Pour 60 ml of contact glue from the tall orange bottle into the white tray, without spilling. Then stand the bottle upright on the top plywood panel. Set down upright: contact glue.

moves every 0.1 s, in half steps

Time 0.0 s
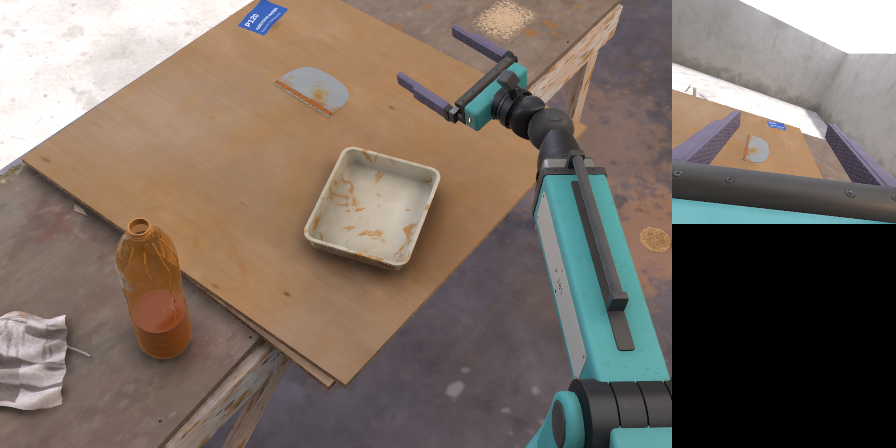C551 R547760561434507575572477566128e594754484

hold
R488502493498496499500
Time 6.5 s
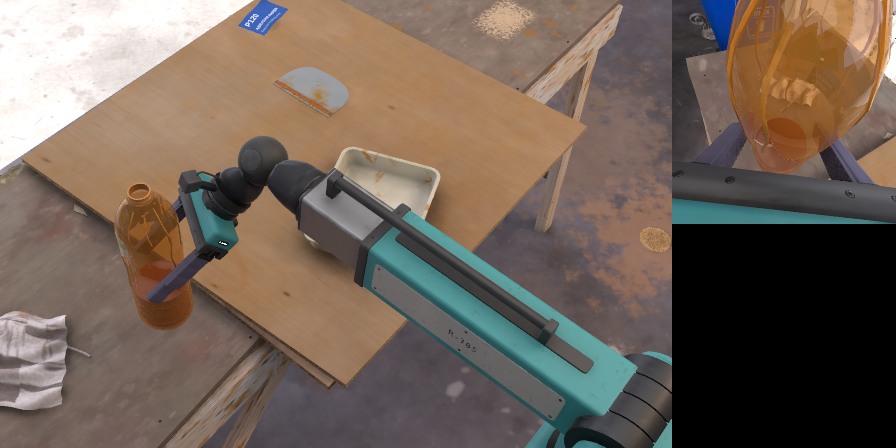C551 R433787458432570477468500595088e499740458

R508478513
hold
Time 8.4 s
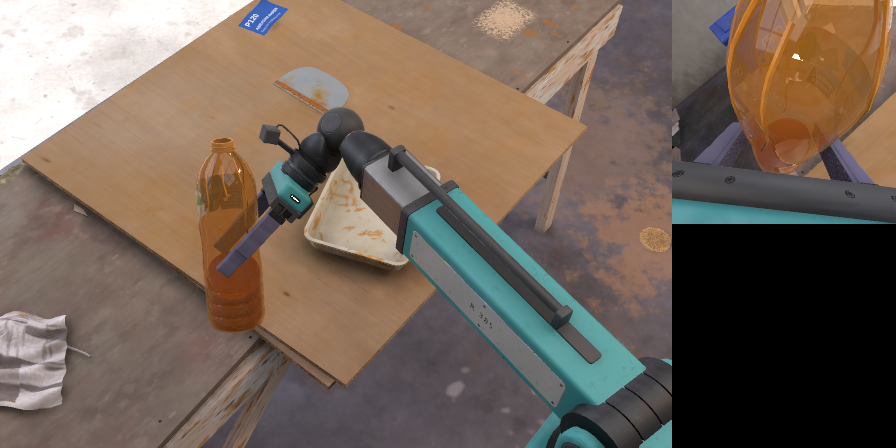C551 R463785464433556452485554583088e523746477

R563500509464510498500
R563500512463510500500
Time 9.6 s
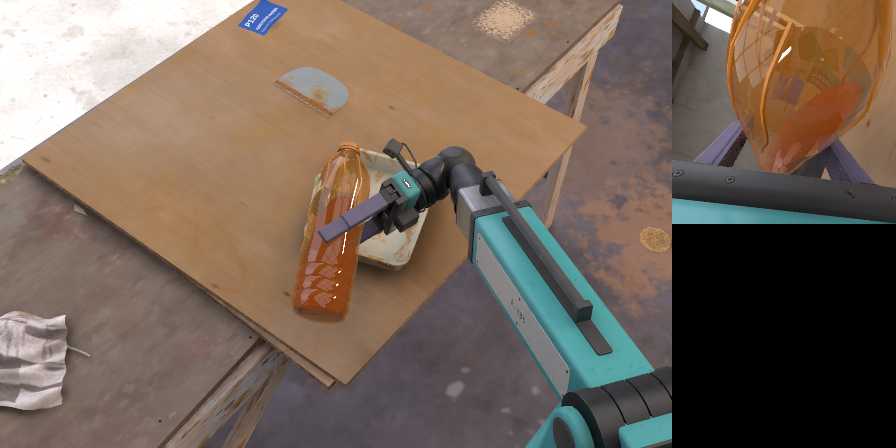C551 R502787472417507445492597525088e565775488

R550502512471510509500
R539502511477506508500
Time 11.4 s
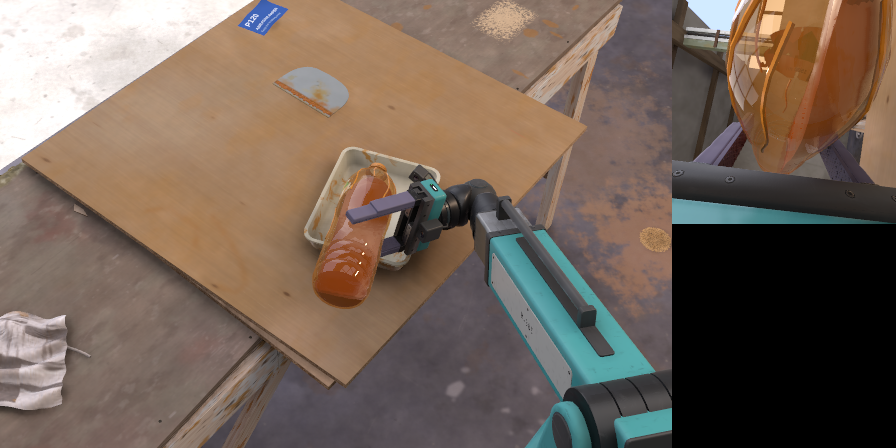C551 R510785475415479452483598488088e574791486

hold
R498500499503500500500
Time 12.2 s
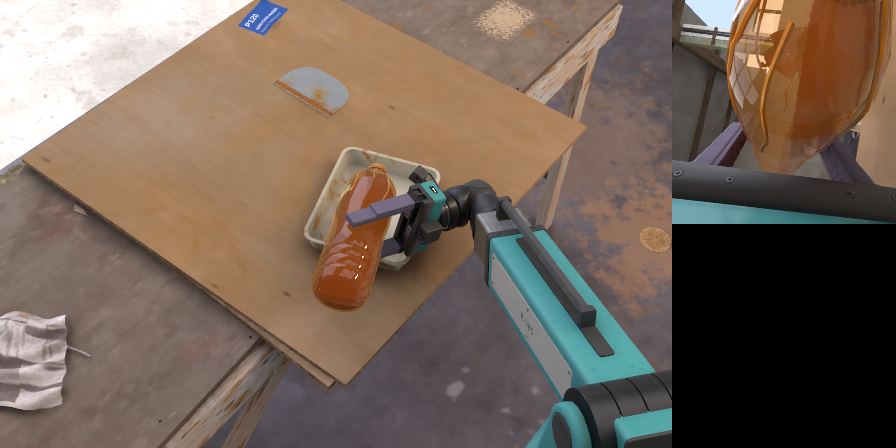C551 R510786475415481451483598490088e574791486

hold
hold
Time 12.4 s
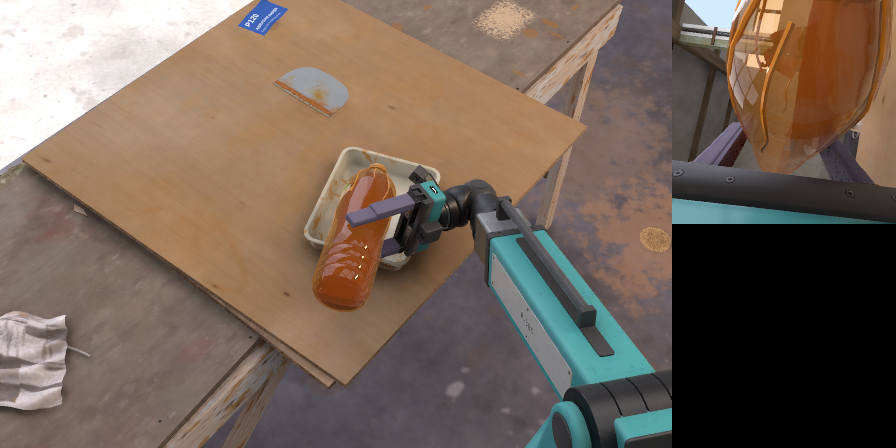C551 R510786475415481451483598490088e574791486

hold
hold
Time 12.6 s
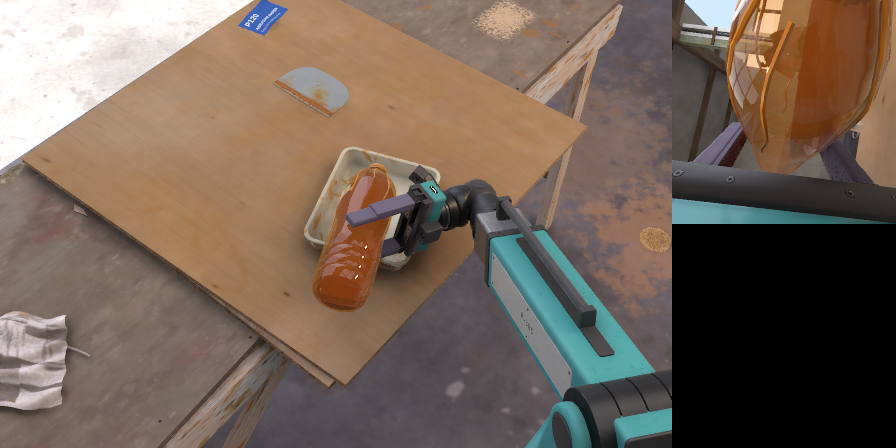C551 R510786475415481451483598490088e574791486

hold
hold
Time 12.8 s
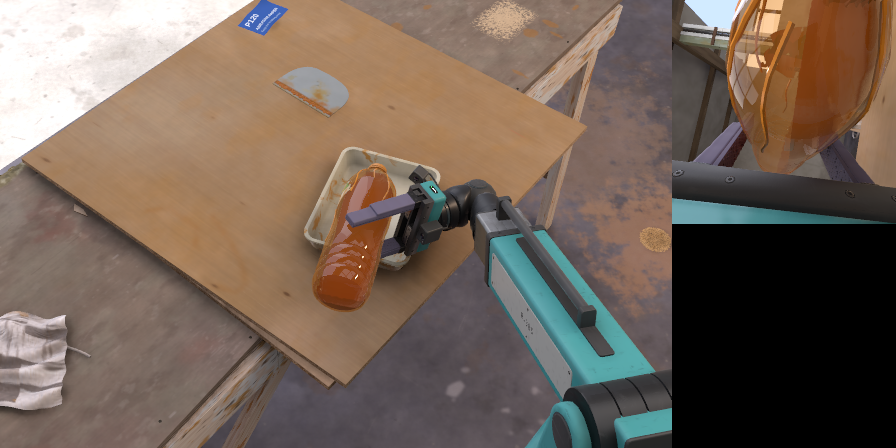C551 R510786475415481451483598490088e574791486

hold
hold
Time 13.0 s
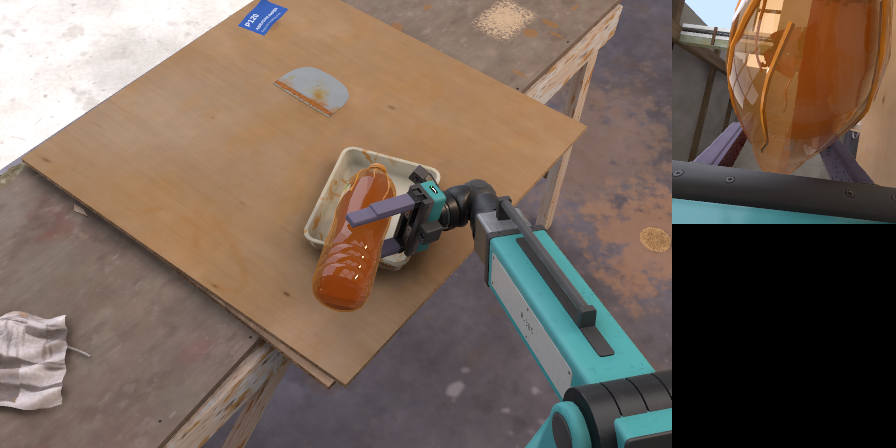C551 R510786475415481451483598490088e574791486

hold
hold
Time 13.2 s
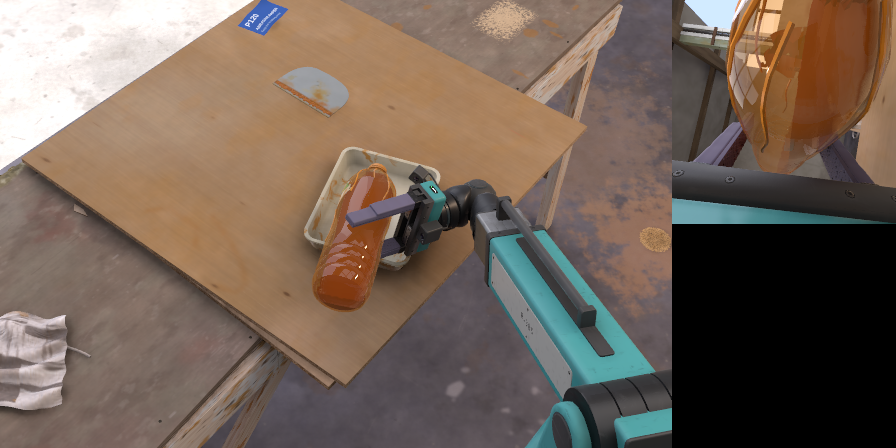C551 R510786475415481451483598490088e574791486

hold
hold
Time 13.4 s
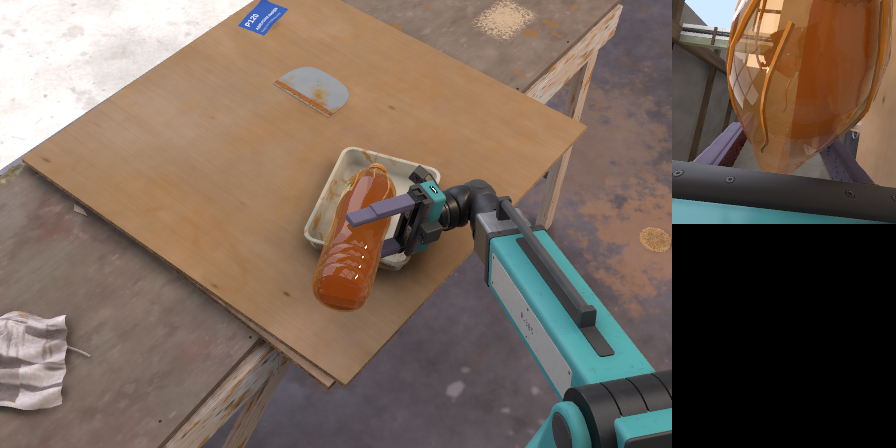C551 R510786475415481451483598490088e574791486

hold
hold
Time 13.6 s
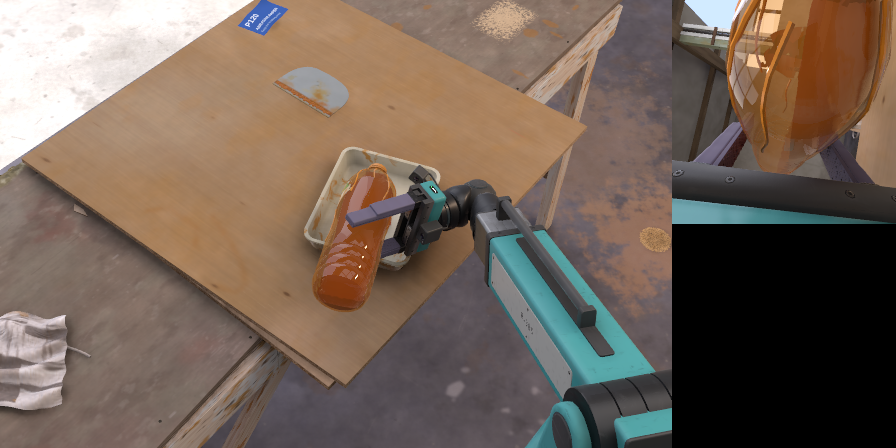C551 R510786475415481451483598490088e574791486

hold
hold
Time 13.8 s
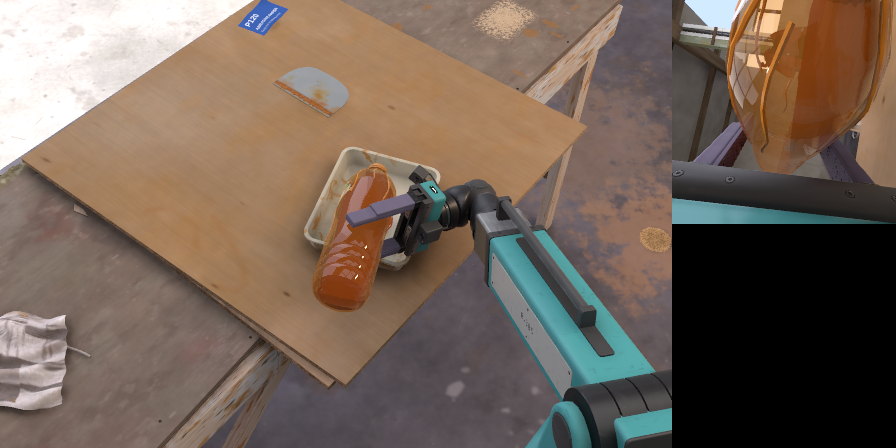C551 R510786475415481451483598490088e574791486

hold
hold
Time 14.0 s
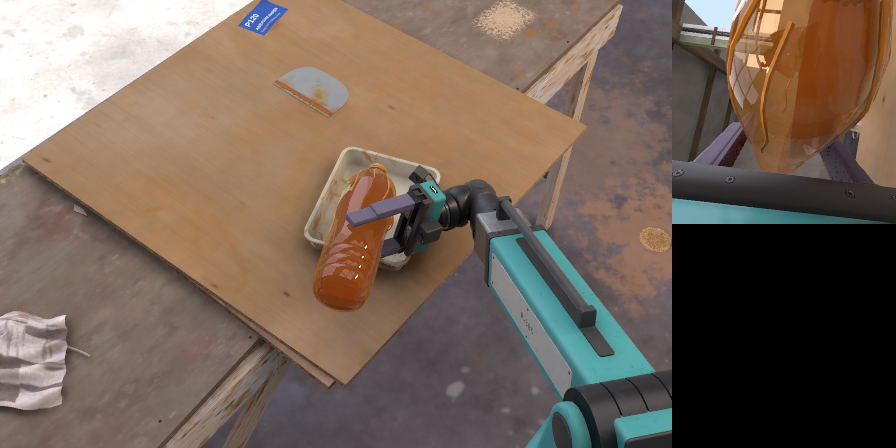C551 R510786475415481451483598490088e574791486

hold
hold
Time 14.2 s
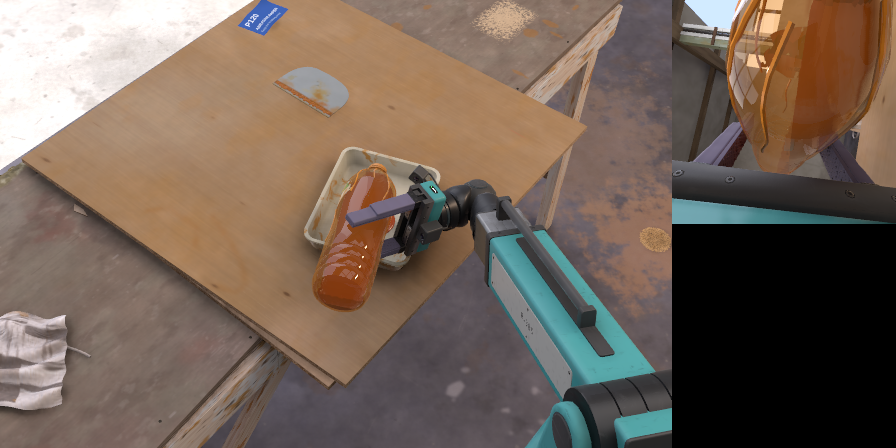C551 R510786475415481451483598490088e574791486

hold
hold
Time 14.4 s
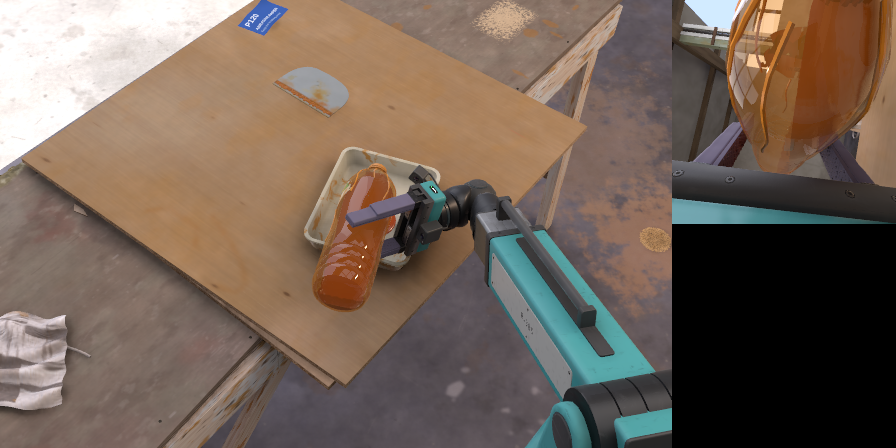C551 R510786475415481451483598490088e574791486

hold
R500496500
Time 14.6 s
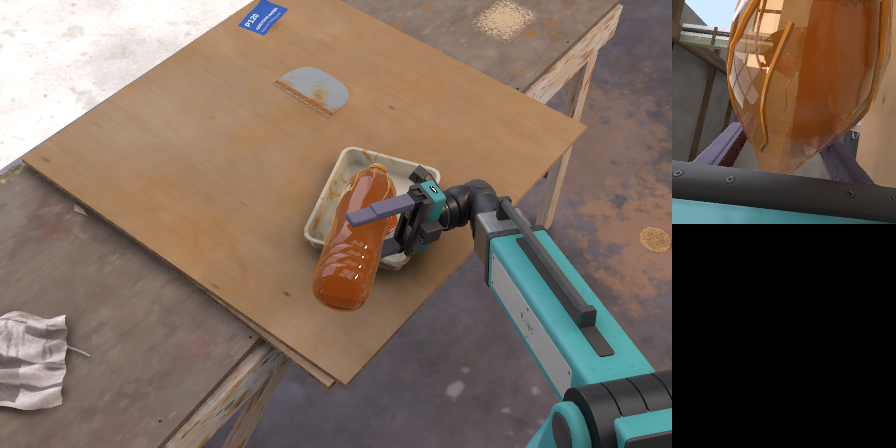C551 R510786475415481451483598490088e574791486

R500494500
R500492500
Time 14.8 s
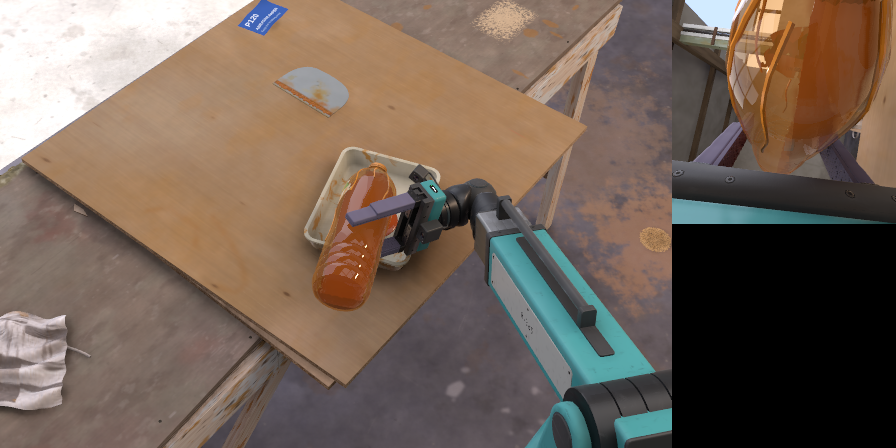C551 R510786475415481451483598491088e574791486

R498492499
R498492499
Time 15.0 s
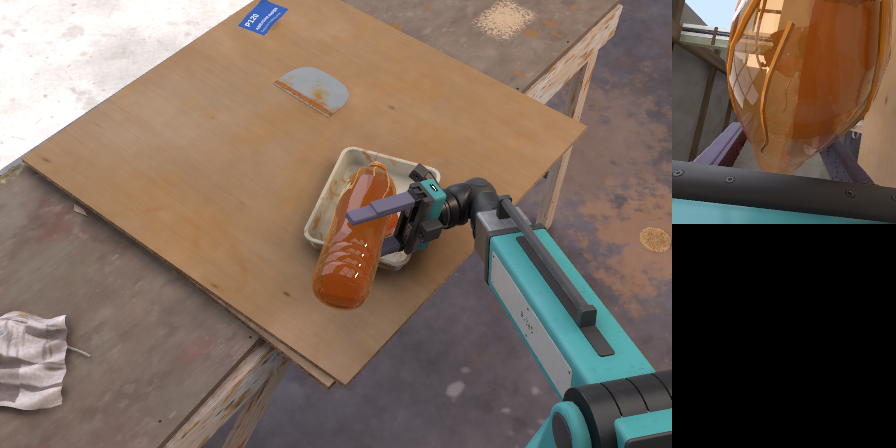C551 R510785475415481451483598491088e574790486

R500494500503500500500
R501502498512500497500
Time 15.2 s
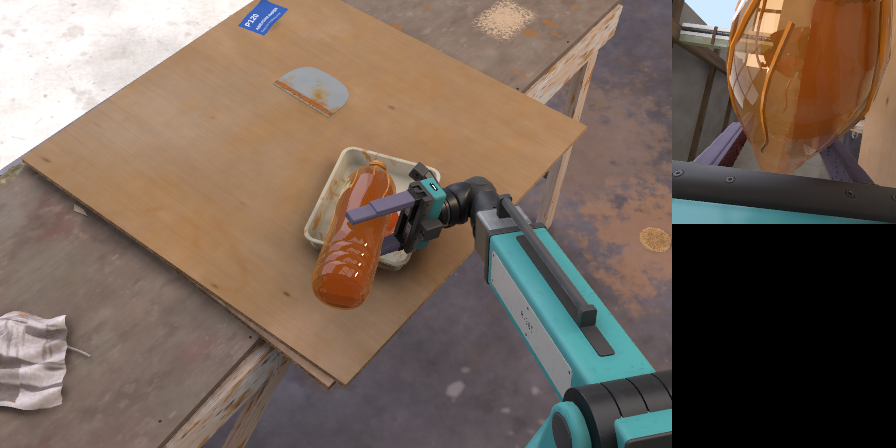C551 R510785475415482451484598492088e574789486

R500510497524500495500
R500510497530500493500
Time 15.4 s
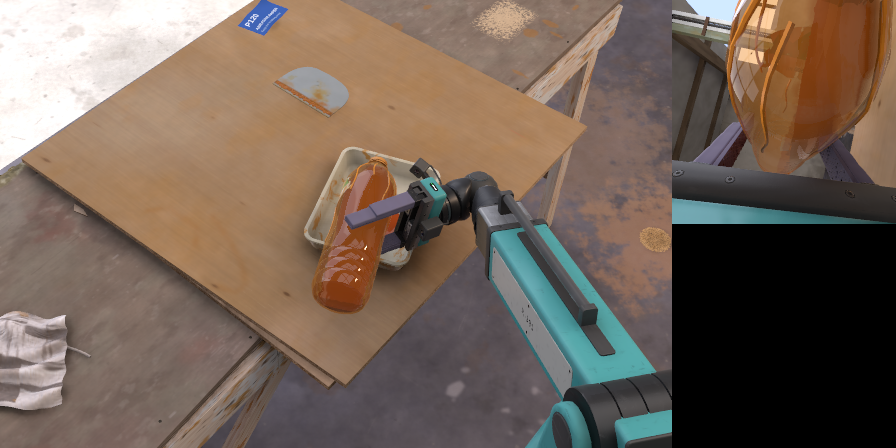C551 R510786474415489449486599501088e574787486

R500510500532500494500
R500510503530500493500
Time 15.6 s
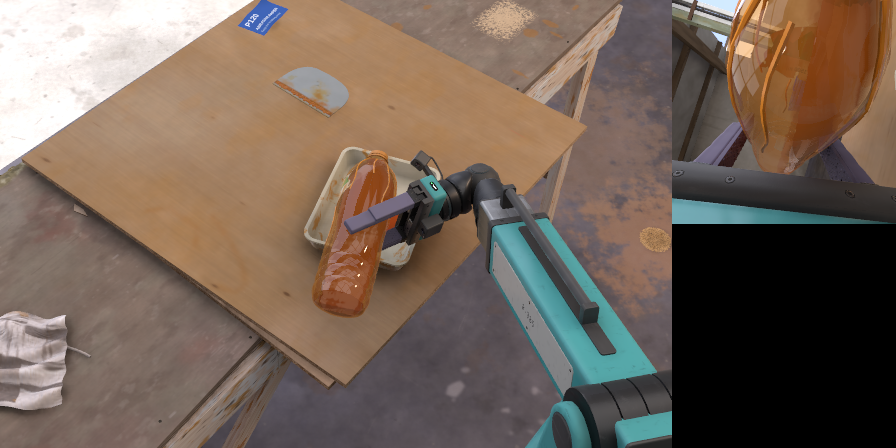C551 R510788474414497448488598513088e575783487

R501508506528500493500
R502504504518500496500
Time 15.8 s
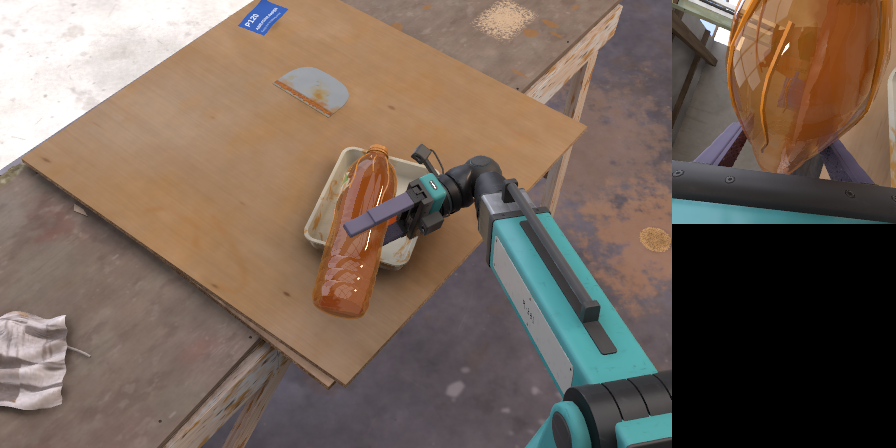C551 R510788475414503448491597520088e575780487

hold
hold
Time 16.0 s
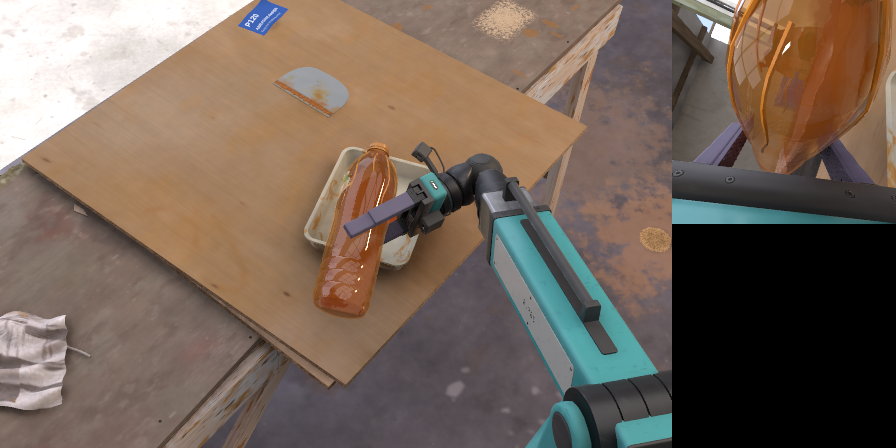C551 R510788475414504449491597523088e575779487

hold
hold
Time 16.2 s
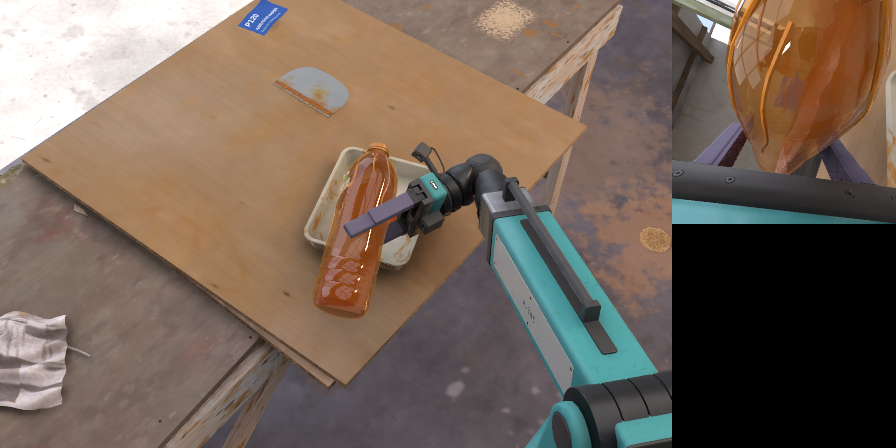C551 R510789475414504449491597523088e575779487

hold
hold
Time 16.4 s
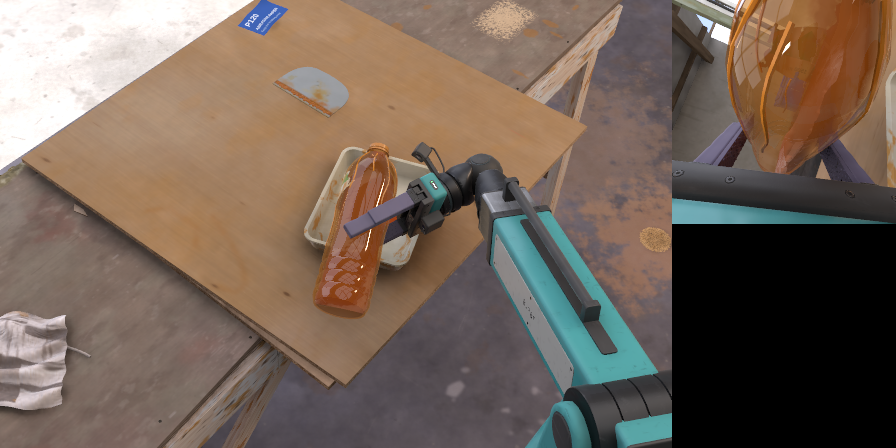C551 R510789475414505449491597523088e575779487

hold
hold
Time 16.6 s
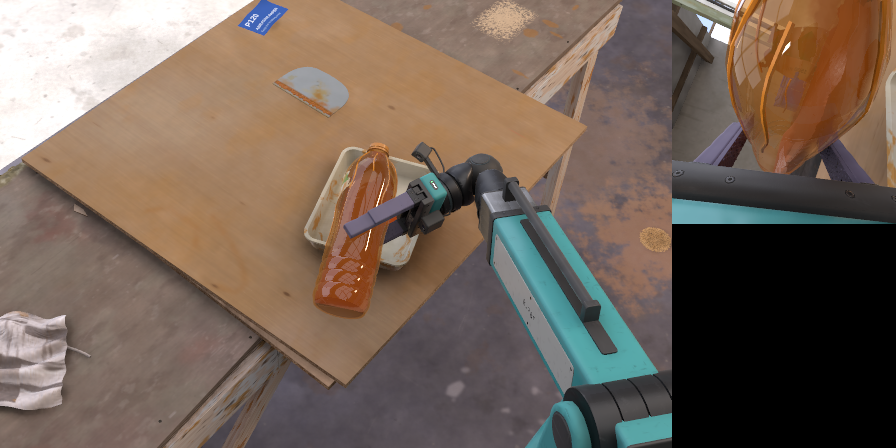C551 R510789475414505449491597523088e575779487

hold
hold
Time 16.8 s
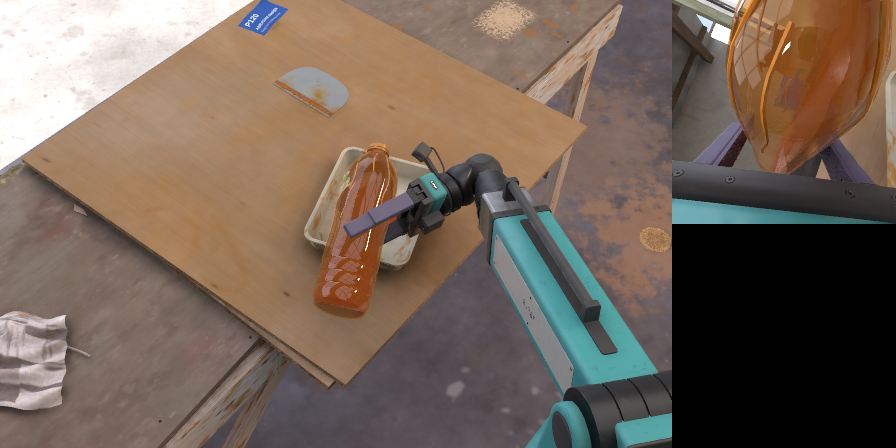C551 R510789475414505449491597523088e575779487

hold
hold
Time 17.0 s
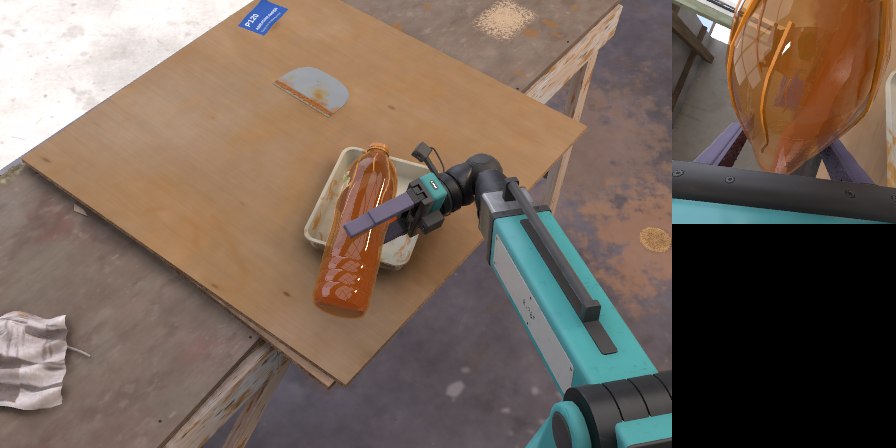C551 R510789475414505449491597523088e575779487

hold
hold
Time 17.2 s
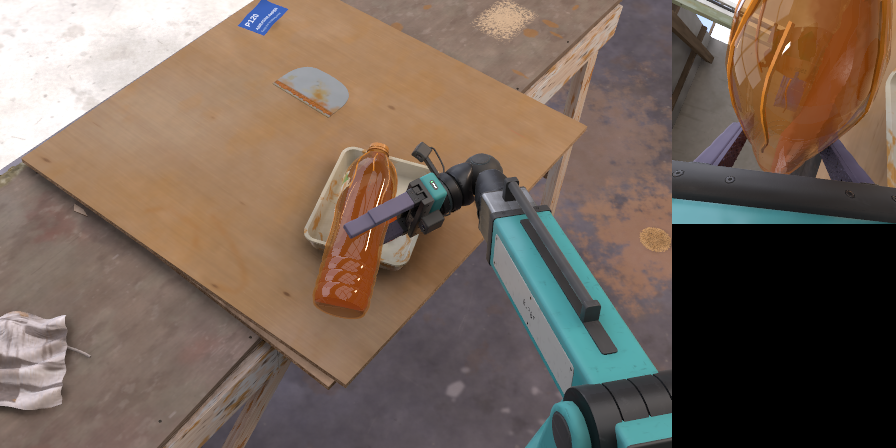C551 R510789475414505449491597524088e575779487

hold
hold
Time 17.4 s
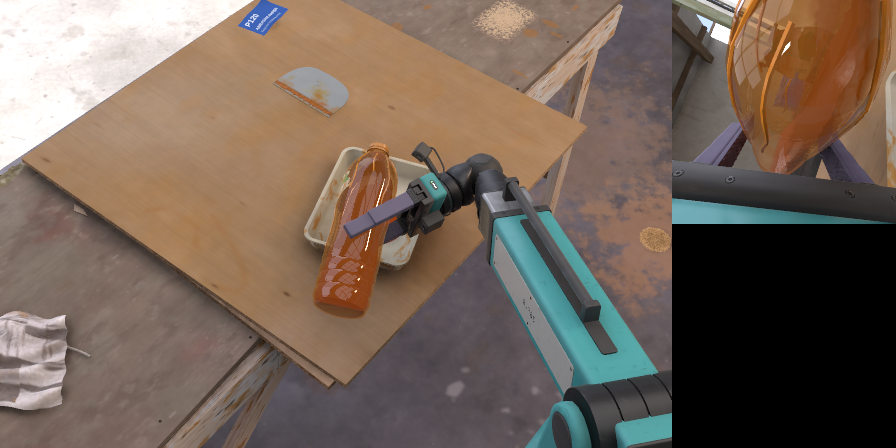C551 R510789475414505449491597524088e575779487

hold
hold
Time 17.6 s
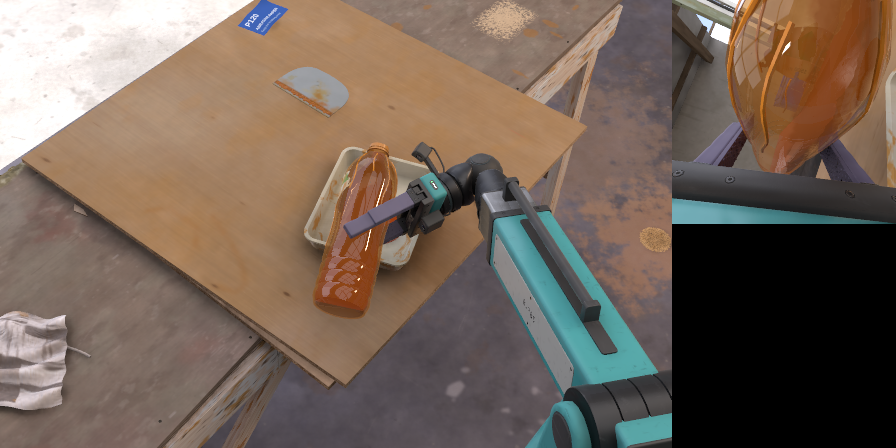C551 R510789475414505449491597524088e575779487

hold
hold
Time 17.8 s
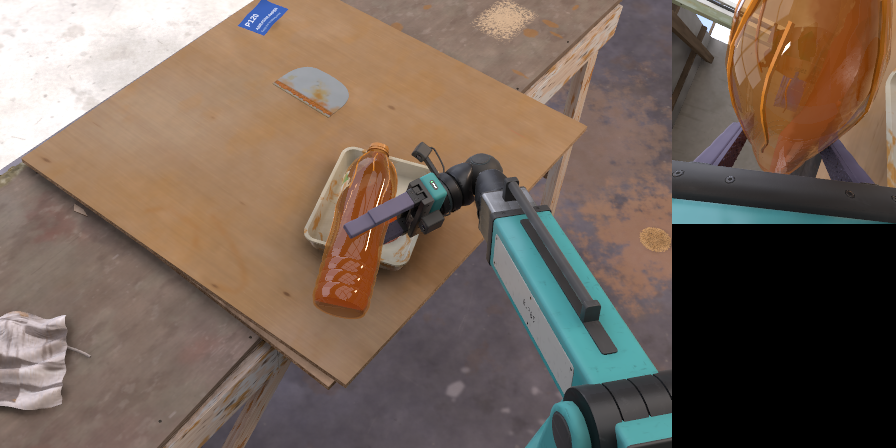C551 R510789475414505449491597524088e575779487

hold
hold
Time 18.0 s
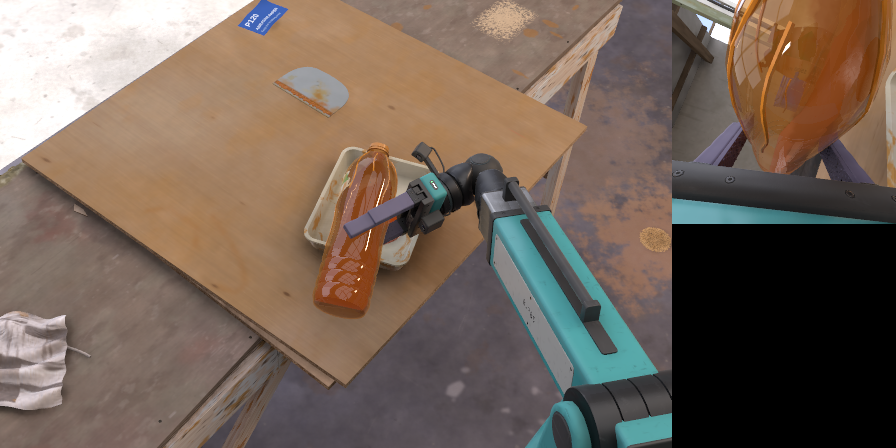C551 R510789475414505449491597524088e575779487

hold
hold
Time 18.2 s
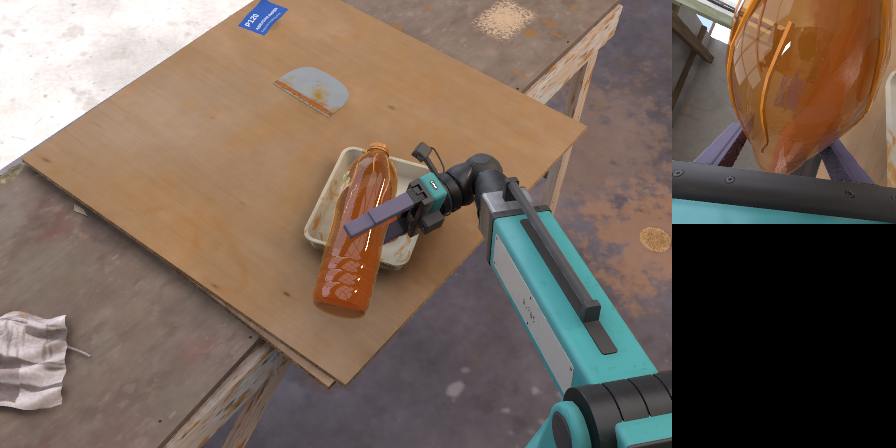C551 R510789475414505449491597524088e575779487

hold
hold
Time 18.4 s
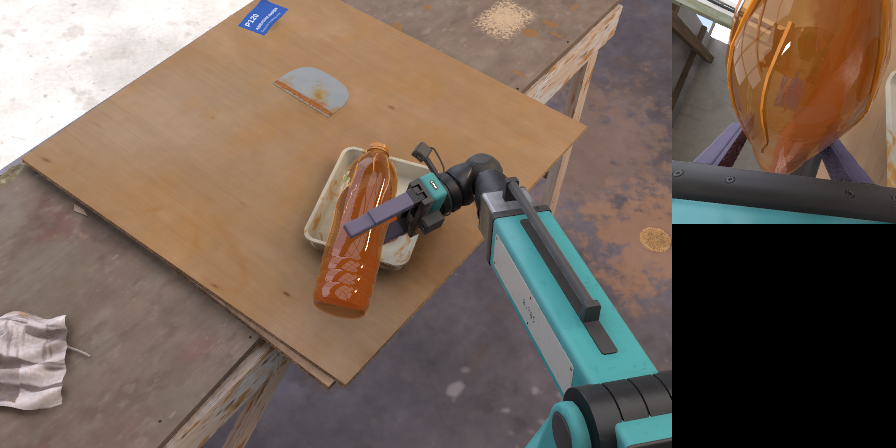C551 R510789475414505449491597524088e575779487

hold
R491498506504502498500
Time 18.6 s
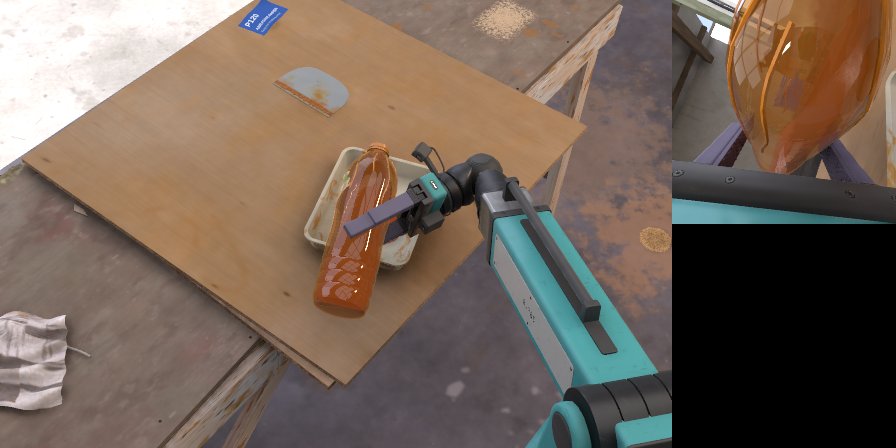C551 R510789475414505449491597524088e575779487

R483496513512502497500
R473496520520502493500
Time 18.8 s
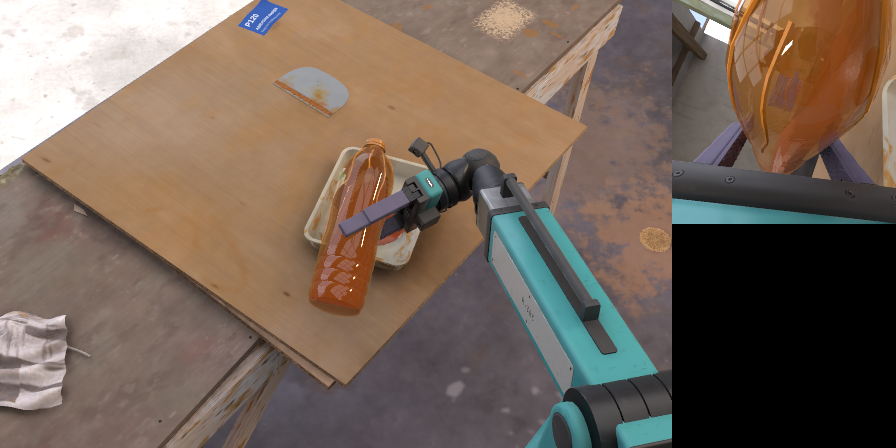C551 R508788477414510450493595530088e574777488

R465494527526504492500
R459494532529504491500
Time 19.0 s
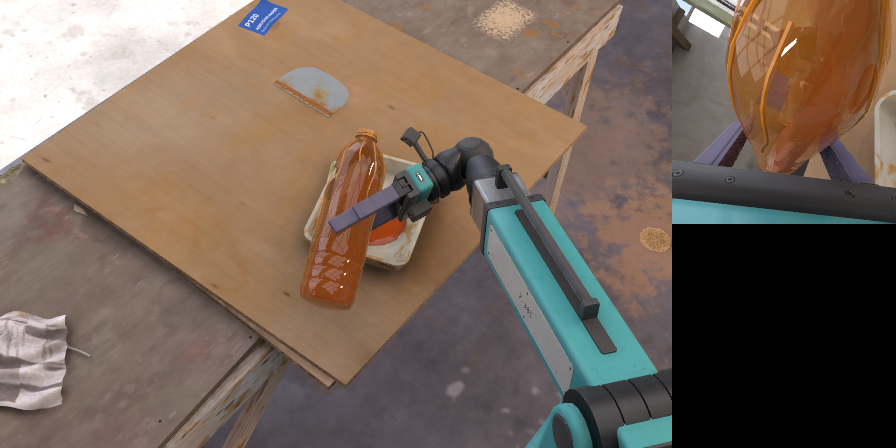C551 R504788480414518453497592540088e571772489

R457494535532504491500
R454494538533506489500
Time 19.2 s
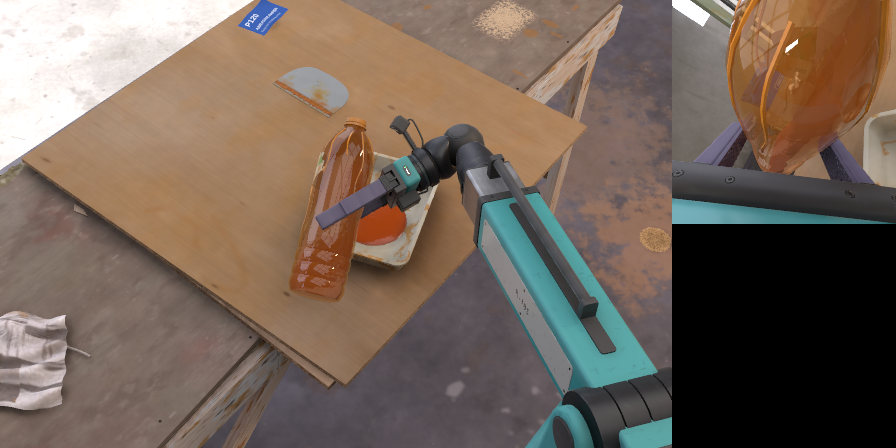C551 R500788483414525455500588548088e567767490

R451494539533506489500
R449494542533506489500
